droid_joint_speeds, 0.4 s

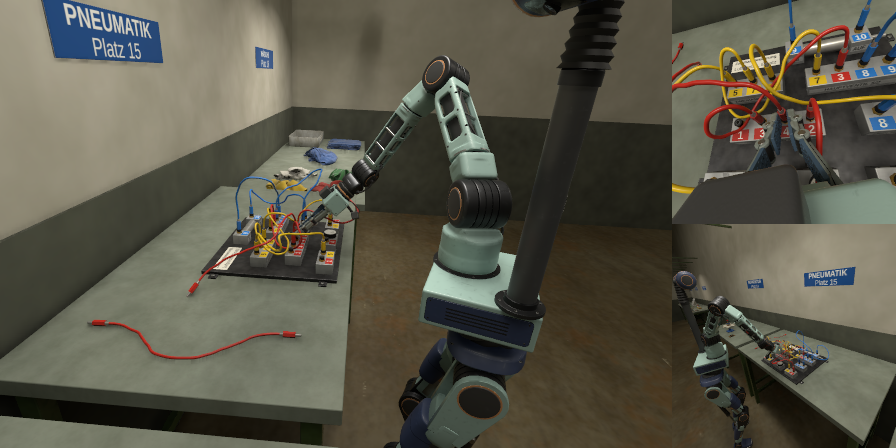R joints 63 42 32 117 72 23 -136, 550 -156 961, 63 34 -70, 47 -88 -1, 12. Torso joints 416. Base. Camera 22 830 1445, 35 -86 -38, -92 -40 4

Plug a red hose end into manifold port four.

[0.02, 0.01, 0.01, 0.01, 0.02, -0.01, -0.04, 0.79, 0.002, 0.000, 0.000, 0.000]
